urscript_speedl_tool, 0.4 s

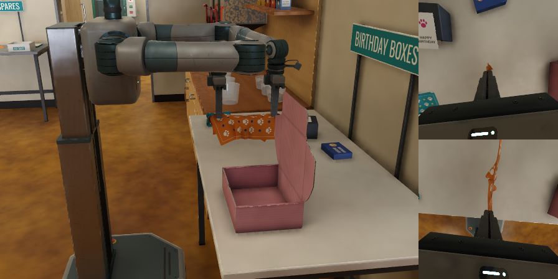R 32 503 1584, 0 100 0, 5 0 -100, 2. L 255 504 1595, 0 100 1, 5 1 -100, 2. Base. Camera 1474, -1 36 93, 100 1 0

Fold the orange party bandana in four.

speedl(in_tool([0.000, -0.180, 0.014, 0.01, 0.00, 0.00]), a=5) # right
rq_move(245) # right
speedl(in_tool([0.001, -0.179, 0.015, 0.01, 0.00, 0.00]), a=5) # left
rq_move(246) # left
set_base([0.000, 0.000, 0.000])
